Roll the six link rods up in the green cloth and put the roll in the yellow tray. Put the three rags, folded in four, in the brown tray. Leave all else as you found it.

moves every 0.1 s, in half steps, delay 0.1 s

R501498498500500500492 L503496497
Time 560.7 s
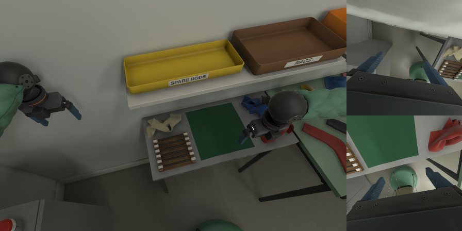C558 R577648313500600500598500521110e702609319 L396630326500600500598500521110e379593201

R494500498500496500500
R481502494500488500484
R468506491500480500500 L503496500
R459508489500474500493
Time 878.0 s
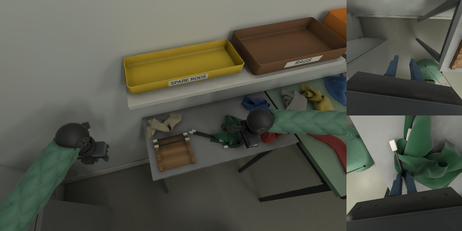C558 R578685324500600501482499598012e702626304 L425664299500600500600500504031e379626183

R501522498
R501522498
hold
R501524498
hold
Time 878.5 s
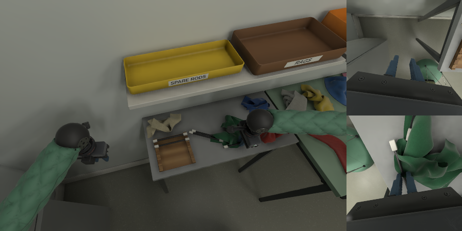C558 R578685324501600501482499598013e702627304 L425664299500600500600500504031e379626183

hold
hold
hold
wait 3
R501516498
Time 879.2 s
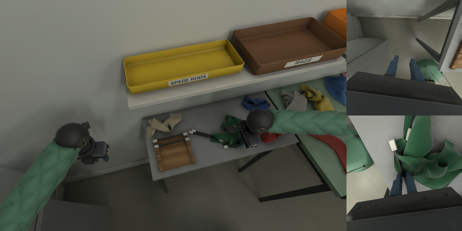C558 R578685324501600501482499598013e702627304 L425664299500600500600500504031e379626183

R503508497
R503498497
R503488497
R503480497
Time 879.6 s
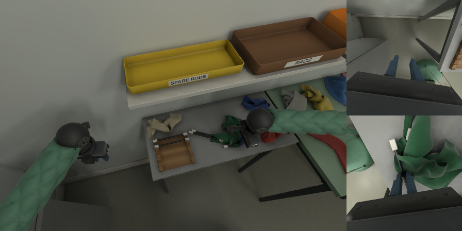C558 R578685324500600500482500598012e702626304 L425664299500600500600500504031e379626183

R503474497
R501476498
R501482498
R501490498
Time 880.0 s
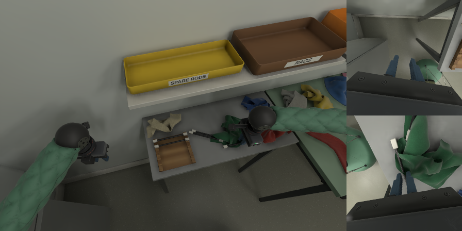C558 R578680324500600500482500598012e703625304 L425664299500600500600500504031e379626183

hold
hold
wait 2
R503494503 L520500499502496501500
R505488507 L539504497502490501500
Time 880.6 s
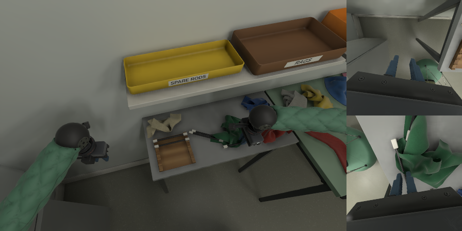C558 R578680324500600500482500598012e703624304 L425664299500600500600500504031e379626183

R509484511 L559508496500486500500
R511484512 L566508494500482500500
R509486513 L573510495500480500500e505502536
R508490515500500500503 L575510496500480500500e507498543
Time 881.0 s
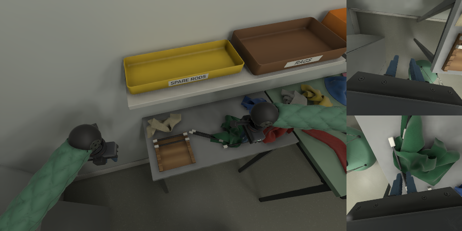C558 R579677326500600500482500598012e704623303 L437666298499600500599501515031e380627188

R510494516500502500500 L579512497500478500500
R513498519500506500506 L581510498500478500500
R512498523500512500500e499500502 L580510503501478498500
R513498525500518500500e496496502 L578508507501478498500
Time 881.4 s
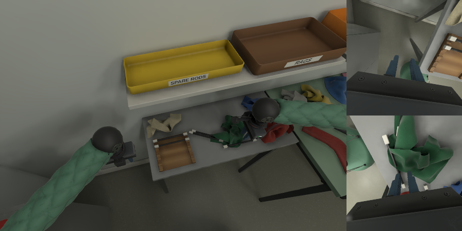C558 R581677331500600500485500599018e704623303 L453669298499600500595501531031e381627197

R513498527500522500500 L576508513500478500500
R514500530500526500506 L578508517500478500500
R512500532500528500500 L578502523500478500500
R515500532502530501503 L581504523500476500500e530502581
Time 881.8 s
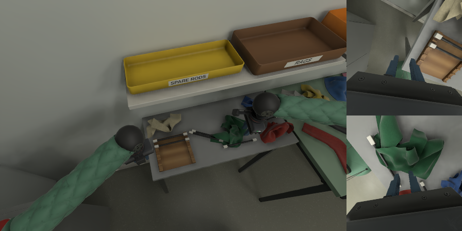C558 R583677336500600500499500600024e705622302 L467671301499600500590501544031e384628207

R515500532502532501500e499504502 L583504527500474500500
R515500532500534500503 L583502529501474498500e540506585
R514496530500532500500 L584500531501474498500
R512506526500530500503e493510505 L580510530500476500500
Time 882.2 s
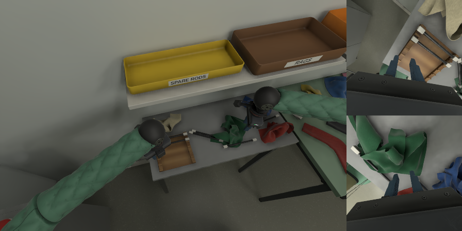C558 R586677344500600500525500597030e706624302 L486672308499600500579500561031e393629227

R509496526502526501500e495496503 L576502531500476500500
R509498521500524500503 L574504530501476498500
R508500515500520500500 L571506527501478498500
R504492514500516500500 L565498529501478498500
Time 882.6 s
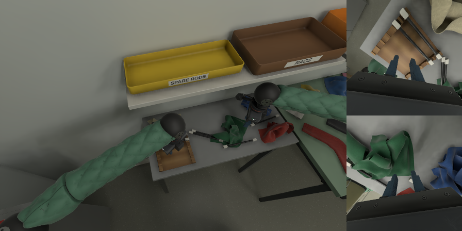C558 R588678348500600499540501592036e706623302 L500674313499600500568501573031e400630238

R503498505 L561504527500480500500e547502559
Re492508506 L559506527500480500500
R500496497503500500500 L557504528503480500500
L556508530503480500500
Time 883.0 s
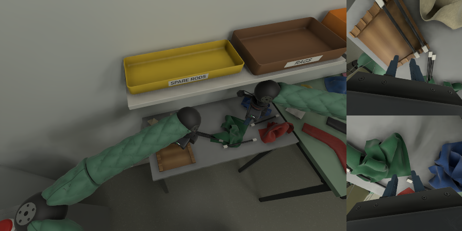C558 R589677351500600499547501588036e706622302 L513675320500600499557501582031e409629250

L553502533500482500500
L553504530500482500500
L549504529501482498500
L547504528501484498500e544508541
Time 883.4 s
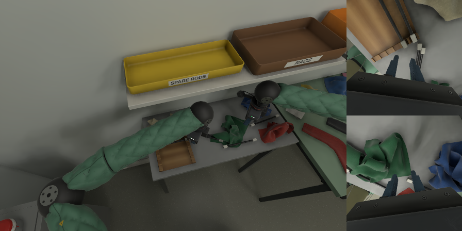C558 R589678350500600500547500588036e706623302 L525677327499600500545501589031e418631260

L540502527500486500500e544504538
L534502522500488500500e536502531
Re491504508 L528500516501490498500e529504525
L519504511503492500500e526516519
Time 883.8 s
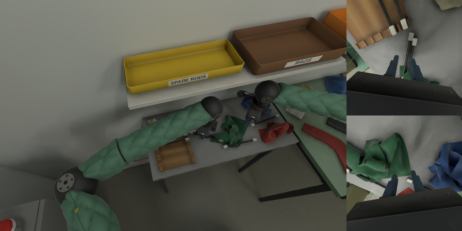C558 R589678350500600500547500588036e706624302 L534678333500600500534501594031e427631268

L512496508e519508514
L503500500500498500500e508504507
Re492508506 Le506506505
L498496499
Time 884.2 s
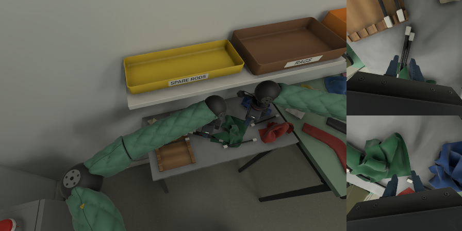C558 R589678350500600500547500588036e706623302 L537679334500600500531500595031e429631270

hold
hold
hold
L497498497
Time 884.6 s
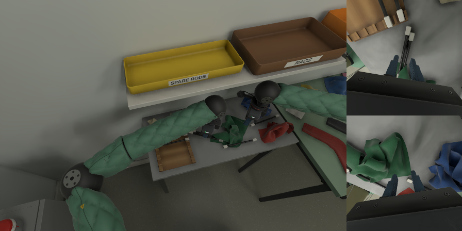C558 R589678350500600500547500588036e706623302 L537678335500600500531500595031e429631270

R496496499 L495498496
hold
R497496497
L498498499
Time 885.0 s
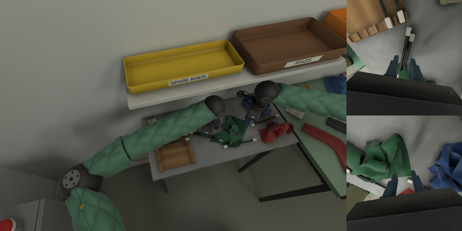C558 R589678350500600500547500588036e705623302 L536679334500600500531500595031e429631269

hold
L498500499
L500506497
L501512498
L503518500
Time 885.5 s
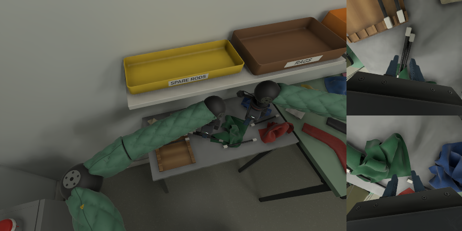C558 R589678350500600500547500588036e705623302 L536680334500600500531500595031e429631269

L502520501
L500520500
L500516500
L500512500
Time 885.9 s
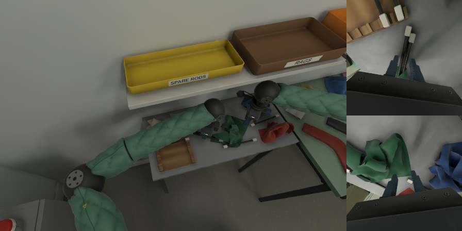C558 R589678350500600500547500588036e705623302 L537685335500600500531500595031e429634270

L501506498
hold
hold
L498496499500500500497
L498498499500500500496
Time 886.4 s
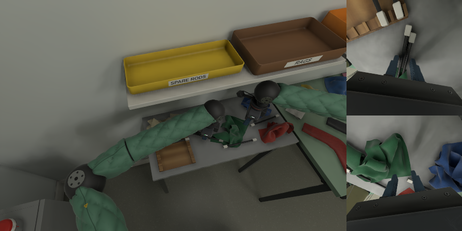C558 R589678350500600500547500588036e705623302 L537686335500600500531500595031e429635270

L498498499
L498498499500500500497
hold
L500496497500500500497
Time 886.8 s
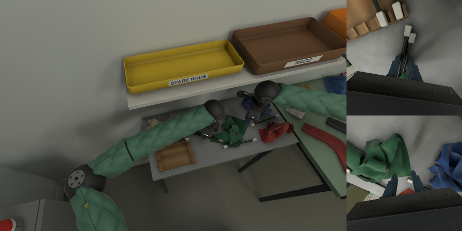C558 R589678350500600500547500588036e705623302 L537686335499600500531500595024e429635270

hold
L498496499501500498497
hold
hold
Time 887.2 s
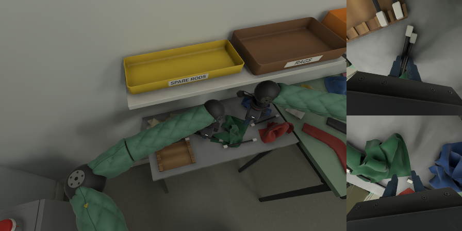C558 R589678350500600500547500588036e705623302 L537686335500600500531500595019e429635270

L500498497
hold
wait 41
L497490497
L497482497
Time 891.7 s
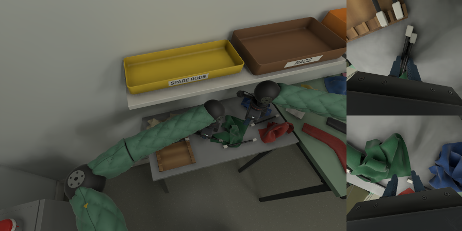C558 R589678350500600500547500588036e705623302 L537686335500600500531500595019e429635270

L497474497
L498472499
L497474500
L494478500
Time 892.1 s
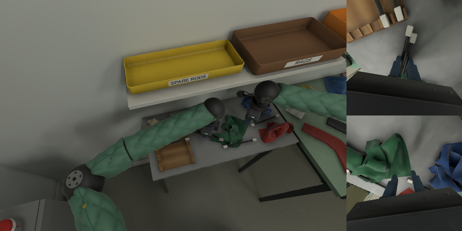C558 R589678350500600500547500588036e705623302 L537681335500600500531500595019e429633270

L489484501500504500500
L485488503500508500500
L480492504500514500500e498494499
L475492507500518500500
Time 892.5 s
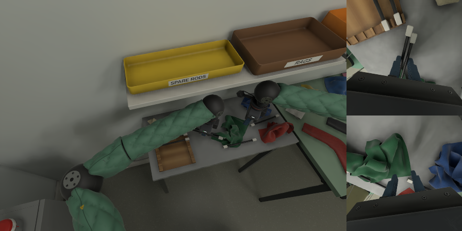C558 R589678350500600500547500588036e705623302 L534679336500600500535500594019e428631269

L471492509500524500500
L471494509500526500500
L471494509500528500500
L474494509500528500500
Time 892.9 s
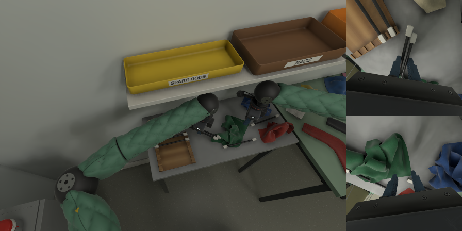C558 R589678350500600500547500588036e705623302 L530678338500600500548500588019e426631267

L479496509500528500500
L484498510500530500500
L485500511500532500500
L485500511500536500500
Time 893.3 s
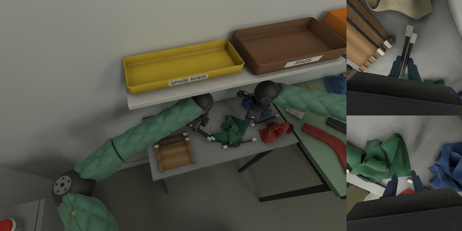C558 R589678350500600500547500588036e705623302 L525678340500600500566500576019e424631265

L485502511500540500500
L485502511500540500500e503502503
L487504509502538501500e503500503
L488502511502536501500
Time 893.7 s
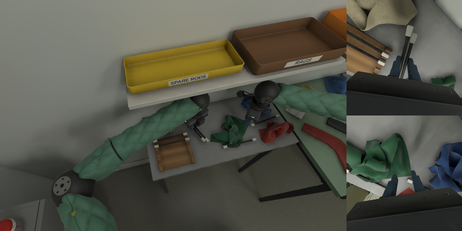C558 R589678350500600500547500588036e705622302 L522679343500600500585500552019e423630265

L489504509500534500500
L491504508500530500500
L493506505501522498500
L496506505501516498500
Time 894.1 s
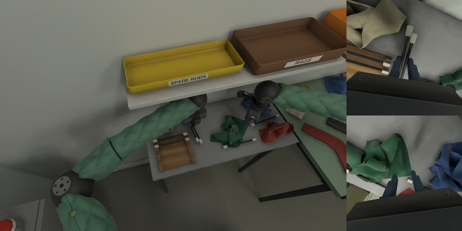C558 R589678350500600500547500588036e705622302 L520680345499600500594501533019e423631265

L496508502500508500500
L497510500500504500500
L497514500500502500500
L497514500500502500500
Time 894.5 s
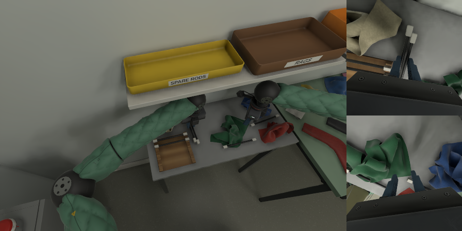C558 R589678350500600500547500588036e705622302 L520683346500600500597500526019e423632265

L500512500500502500500
L500508500
hold
hold
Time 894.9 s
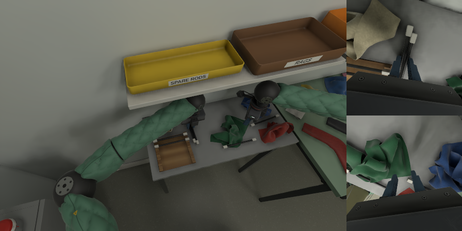C558 R589678350500600500547500588036e705622302 L520686347500600500597500524019e423634265

hold
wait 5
R500504497 L500498497500502500510
R501512496
R504518493 L500492497500500500500
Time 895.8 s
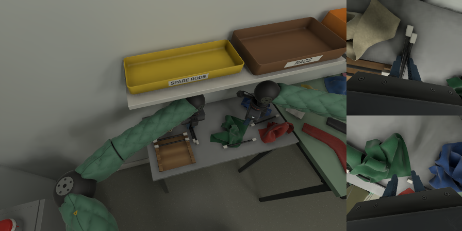C558 R589678350500600500547500588036e706623302 L520686347500600500597500524019e423634265

R504520493500498500500 L500486497
R504520493 L501478496
R502520494500498500497 L501474496
R502518494500500500497 L503470497e509490508
